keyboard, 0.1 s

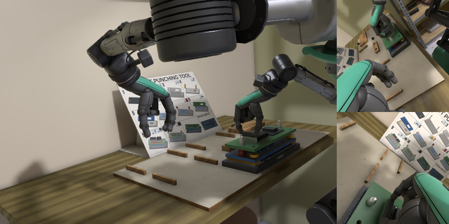R 222 260 955, -4 100 2, -69 -4 72, 23, tips 15 20 124, 15 71 126, 7 45 63, -10 43 56, -22 42 51. L -42 177 740, 0 100 0, -72 0 -69, 48, tips 15 -15 124, 23 -78 125, 7 -78 126, -10 -40 66, -21 -39 59. Base. Camera 1178, -2 18 98, 100 9 0

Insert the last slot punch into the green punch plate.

R> f2 x15
